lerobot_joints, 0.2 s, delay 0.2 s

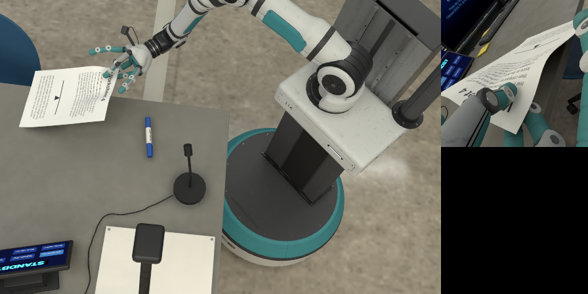R joints 75 71 87 -75 -74 -154, 444 -534 80, 98 -8 -17, -17 11 -98, 0, tips 0 -9 150, 90 -29 145, 6 6 151, -5 5 150, -90 -29 145. Torso joints 684. Camera 902 262 1444, -38 -25 -89, -75 65 13
{"j1.pos": 75.0, "j2.pos": 71.2, "j3.pos": 87.3, "j4.pos": -75.3, "j5.pos": -73.6, "j6.pos": -153.6, "grip.pos": 0, "thumb_x.pos": 0.0, "thumb_y.pos": -9.0, "thumb_z.pos": 149.6, "index_x.pos": 89.7, "index_y.pos": -29.4, "index_z.pos": 144.7, "middle_x.pos": 5.8, "middle_y.pos": 6.0, "middle_z.pos": 151.1, "ring_x.pos": -5.0, "ring_y.pos": 4.8, "ring_z.pos": 150.3, "little_x.pos": -89.7, "little_y.pos": -29.4, "little_z.pos": 144.7, "t1.pos": 683.7}

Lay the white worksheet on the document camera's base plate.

{"j1.pos": 71.6, "j2.pos": 57.0, "j3.pos": 100.5, "j4.pos": -74.3, "j5.pos": -73.2, "j6.pos": -153.6, "grip.pos": 0, "thumb_x.pos": 0.0, "thumb_y.pos": 6.4, "thumb_z.pos": 141.1, "index_x.pos": 89.2, "index_y.pos": -29.4, "index_z.pos": 144.9, "middle_x.pos": -4.5, "middle_y.pos": -6.5, "middle_z.pos": 143.6, "ring_x.pos": 4.2, "ring_y.pos": -5.8, "ring_z.pos": 143.4, "little_x.pos": -89.2, "little_y.pos": -29.4, "little_z.pos": 144.9, "t1.pos": 683.7}
